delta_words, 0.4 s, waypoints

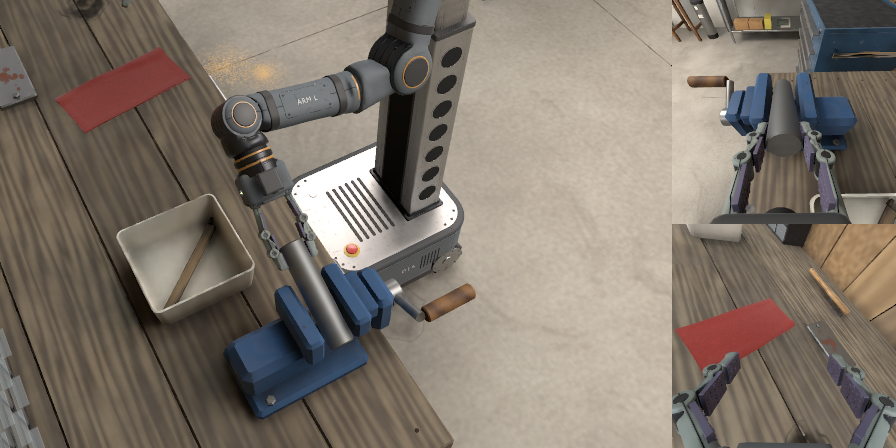R -500 1033 1302, -24 59 -77, -95 -32 5, 106. L -55 999 641, 40 60 -70, -86 0 -50, 40. Camera 2050, 1 82 57, 100 -1 0

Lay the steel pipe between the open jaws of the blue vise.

R right 1 up 1 away 2 tipaway 0 L right 5 down 48 near 6 tipaway 1 close 9
